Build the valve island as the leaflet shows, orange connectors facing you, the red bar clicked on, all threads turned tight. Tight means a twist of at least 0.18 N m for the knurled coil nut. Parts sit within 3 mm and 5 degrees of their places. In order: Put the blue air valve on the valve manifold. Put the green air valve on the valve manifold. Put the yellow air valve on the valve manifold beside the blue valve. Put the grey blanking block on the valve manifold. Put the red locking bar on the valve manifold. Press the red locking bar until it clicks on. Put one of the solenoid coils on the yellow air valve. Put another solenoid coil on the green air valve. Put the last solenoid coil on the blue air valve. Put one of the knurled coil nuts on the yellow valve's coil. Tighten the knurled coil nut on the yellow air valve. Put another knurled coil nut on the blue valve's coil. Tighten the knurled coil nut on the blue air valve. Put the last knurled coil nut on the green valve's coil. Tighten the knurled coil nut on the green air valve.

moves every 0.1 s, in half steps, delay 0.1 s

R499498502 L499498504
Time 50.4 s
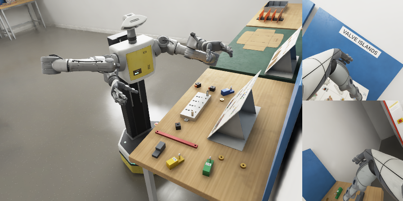C535 R454663497583531454457483411103t509490633i525612635m507613635r489613631e342628544 L577637533499524403403523507104t509510633i525388635m507387635r489387631e593690635

hold
Lr499511501
R501498504 L501498503r499545493
Li501500500r500563468
Lr501552444
Lr502523451
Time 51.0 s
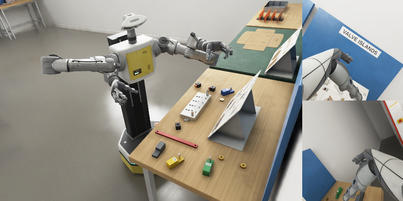C535 R454663497583531454457483411103t509490633i525612635m507613635r489613631e342628543 L577637533499524403403523507104t509510633i525388635m506387635r487434622e593690635

hold
Lr500500492
hold
R499494502 L499496504
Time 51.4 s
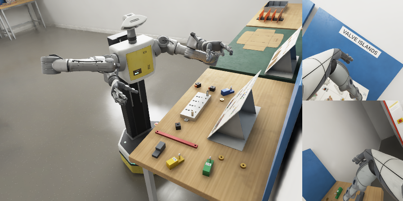C535 R454663497583531454457483411103t509490633i525612635m507613635r489613631e342628543 L577637533499524403403523507104t509510633i526388635m507387635r489457573e593690635

R499484502e503484497 L499484504e500488500
R499468504e505468498 L499470504e500472500
R499456504e505456498 L501456504e500460500
R501446504e502456501 L501448504e499454496
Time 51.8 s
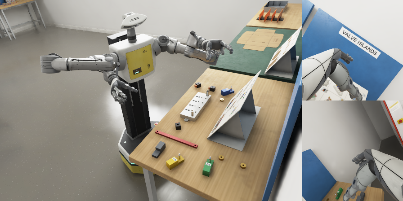C535 R454660497583531454457483411103t509490633i525612635m507613635r489613631e342625544 L577633533499524403403523507104t509510633i526388635m507387635r489457572e593687635

R501446503e500458500 L501446503e500452494
R499454502e503460499 L499456502e499460497
R499460502e503458497 L499458502e498462499
R499458504e505454498 L499456504e500460500
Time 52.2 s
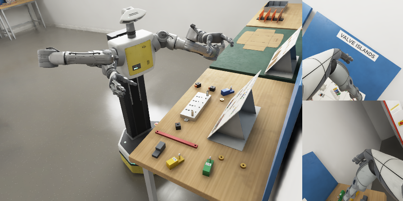C535 R454649497583531454457483411103t509490633i525612635m507613635r489613631e341615544 L577623533499524403403523507104t509510633i526388635m506387635r489457572e593675634

R499456504e505454498 L501456504e500458500
R501452504e503454497 L501454504e500458500
R501456503e506454496 L501456504e500460500
R499458502e505456498 L499458502e500460500
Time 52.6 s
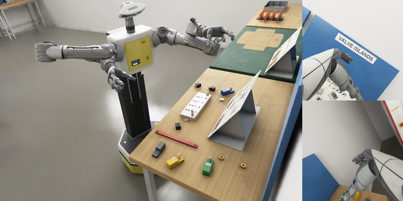C535 R454641497583531454457483411103t509490633i525612635m507613635r489613631e341608544 L577615533499524403403523507104t509510633i526388635m507387635r489457572e593668635

R499458502e503458497 L499458502e500460500
R499456504e503456497 L499456504e500460500
R499462504e508452494 L499462504e499464504
R501474504e508460494 L501476504e499476504
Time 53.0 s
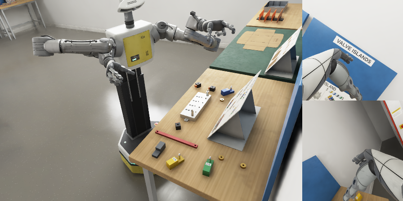C535 R454632497583531454457483411103t509490633i525612635m507613635r489613631e341599544 L577606533499524403403523507104t509510633i526388635m506387635r489457572e593660635

Re508478494 Le499490504
hold
hold
hold
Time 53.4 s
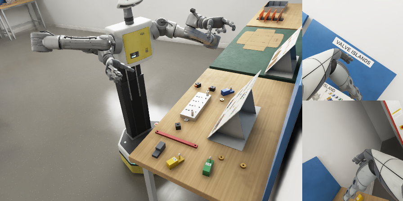C535 R454629497583531454457483411103t509490633i525612635m507613635r489613631e342594543 L577603533499524403403523507104t509510633i526388635m507387635r489457572e593656635

L499496504
R499496504 L501496504500502500500t501496501i500503501m500502500
L504496508504506501500t501492501i500507501m500506500
L511498517508514503500t502490500i500509500m500509500
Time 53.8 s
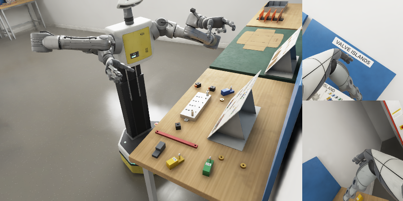C535 R454629497583531454457483411103t509490633i525612635m507613635r489613631e342595543 L577603533498525403403523508103t509508634i526389635m506389635r489457572e593656635

L522500529512522502500t502490500i500510500m500510500
L536502544516528503500t502490500i500509499m500511500
L544508555518532502500t502490500i500510500m500511500e529474607
L548516563519534500500t502490500i500510500m500511500e525470625
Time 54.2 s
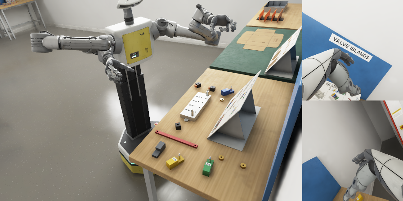C535 R454629497583531454458483411103t509490633i525612635m507613635r489613631e342595544 L583605540479535409406519529072t512493634i526405635m506404635r489457572e598653652

L551524568520534498500t502490500i500510500m500510500
L552532569520534498500t500496500i500505500
L553542567520534498500t501487499i499506500m500506499r500500498
L553550567520532496500t500501500i500502500m500501500r501500500
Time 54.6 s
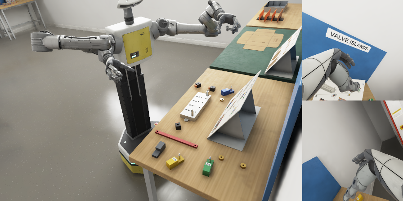C535 R454629497583531454458483411103t509490633i525612635m507613635r489613631e342594544 L591611552461546420415515550055t513484634i526413636m506414635r489457572e600648672

L553560567520532496500t500499500i500503500m500503500
L552570564519532494500t500491499i500506499m500505499r500499500
L547578561515530493500t500501500i500501500m501500500r499500500e488502549
L541584554515526493500t500501500m500500501
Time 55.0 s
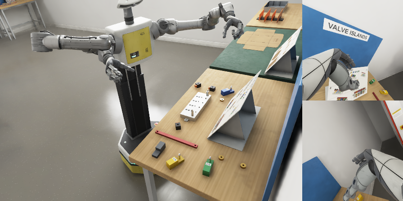C535 R454629497583531454458483411103t509490633i525612635m507613635r489613631e342594543 L601625566447557438429510570042t514477634i525419635m506418634r489456571e598641692

L535592546515524493500m500499501
L532594541513524492500
L527596537511522493500
L524600534511520493500
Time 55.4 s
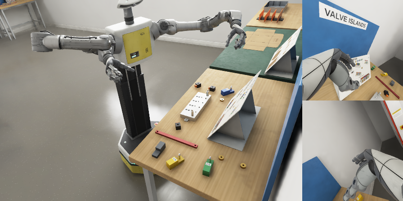C535 R454629497583531454457483411103t509490633i525612635m507613635r489613631e342594543 L609645576440565453443506582047t513481634i525417636m507417635r489457571e596647698

L519604530509518492500
L518604527509516492500
L514604522508514494500
L512606519506512494500
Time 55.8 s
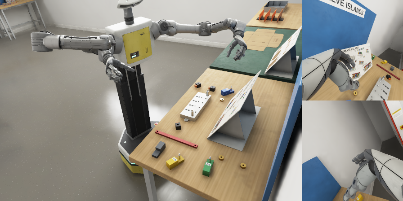C535 R454629497583531454457483411103t509490633i525612635m507613635r489613631e342594543 L613667582438570465453503588047t513481634i525417636m507417635r489457571e594655699

L508608513506510494500
L507608511506510496500
L505608510504510495500
L504608508504508495500
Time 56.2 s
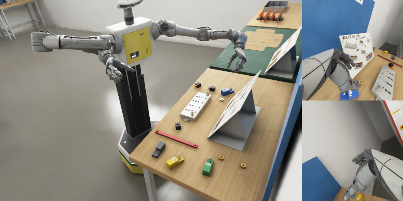C535 R454629497583531454457483411103t509490633i525612635m507613635r489613631e342594543 L615690585437573472461501592047t513481634i525417636m507417635r489457571e591665697

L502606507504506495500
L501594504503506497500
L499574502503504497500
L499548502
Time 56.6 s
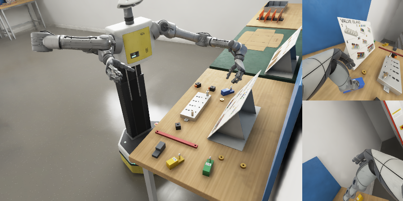C535 R454629497583531454457483411103t509490633i525612635m507613635r489613631e342594543 L616713586438575477466500594047t513481634i525417636m507417635r489457571e588676692

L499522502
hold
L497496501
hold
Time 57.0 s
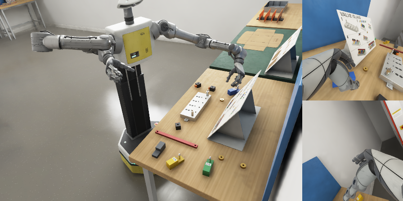C535 R454629497583531454457483411103t509490633i525612635m507613635r489613631e342594543 L616716586438575478466500594047t513481634i525417636m507417635r489457571e587677692

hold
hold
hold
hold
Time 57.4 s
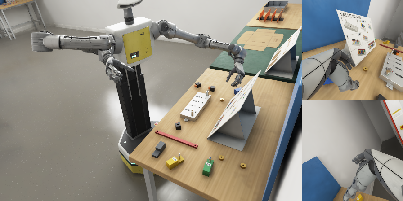C535 R454629497583531454457483411103t509490633i525612635m507613635r489613631e342594543 L616716586438575478466500594047t513481634i525417636m507417635r489457571e587677692

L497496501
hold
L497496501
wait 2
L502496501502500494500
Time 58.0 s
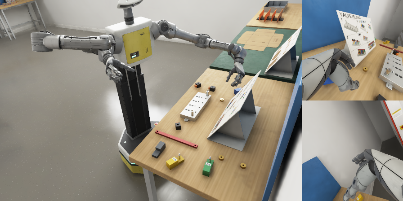C535 R454629497583531454457483411103t509490633i525612635m507613635r489613631e342594543 L616715586438575478466500594047t513481634i525417636m507417635r489457571e587677692

L507492498504502489500
L521490495507502481500
L534490493509500474500
L544492490511500468500
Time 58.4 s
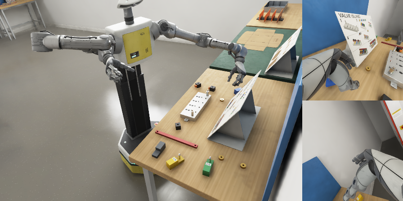C535 R454629497583531454457483411103t509490633i525612635m507613635r489613631e342594543 L620715585446582481466500594047t513481634i525417636m507417635r489457571e588675691

L547492487510502465500
L545494486509502467500e517476476
L540494488510500470500e513480479
L527494495508500475500
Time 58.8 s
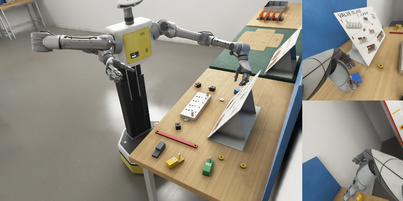C535 R454629497583531454457483411103t509490633i525612635m507613635r489613631e342594543 L630714583466593488467500594047t513481634i525417636m507417635r489457571e592670687

L513496498506500483500
L504498499501500490500
hold
hold
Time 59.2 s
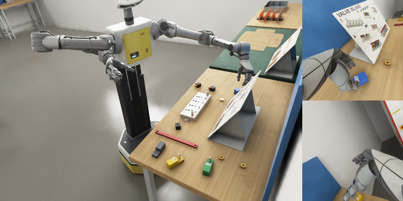C535 R454629497583531454457483411103t509490633i525612635m507613635r489613631e342595544 L634714582476597491467501594047t513481634i525417636m507417635r489457571e593669686

L497498501
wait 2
L496514501
L494532500502500501500
L492552499
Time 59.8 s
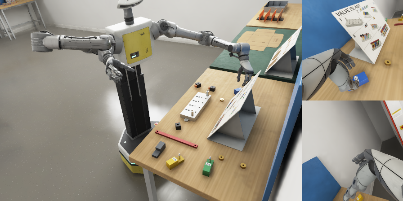C535 R454629497583531454457483411103t509490633i525612635m507613635r489613631e342595544 L633716582476597491467501595047t513481634i525417636m507417635r489457571e593669686

L492558499
L492552499
L494536500
L496518501
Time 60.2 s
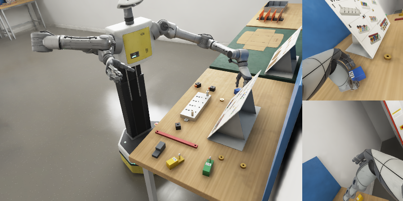C535 R454629497583531454457483411103t509490633i525612635m507613635r489613631e342595544 L632727582475597492467500594047t513481634i525417636m507417635r489457571e591674684

hold
hold
Lt500499500i500502500m500502500
Lt501495500i500505500m500506500
Lt501492501i500509500m500509500
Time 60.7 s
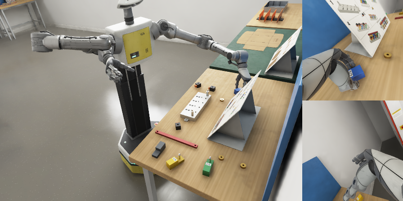C535 R454629497583531454457483411103t509490633i525612635m507613635r489613631e342595544 L632729582475597492467500595046t514480634i525418636m507418635r489457571e590676684

Lt502490501i500510500m500510500
Lt501497500i500505500m500505500
Lt501496500i500505500m500499500
Lt501485496i499507498m500507497r501500499
Lt503471490i498514496m500514494r501500497
Lt504464485i498518494m499518493
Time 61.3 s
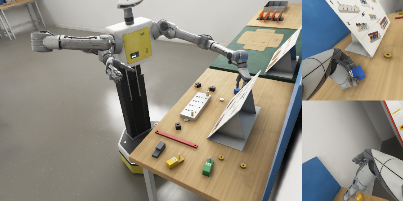C535 R454629497583531454457483411103t509490633i525612635m507613635r489613631e342595544 L632729582475597492467500594029t515472635i526428636m507427635r489457571e590676684

Lt503467487i498517494m499516493r500500497
Lt503469488m499517494r500500497
Lt503471490i498516495m499516495r500500497
Lt502474491i498515496m499514495r500500497
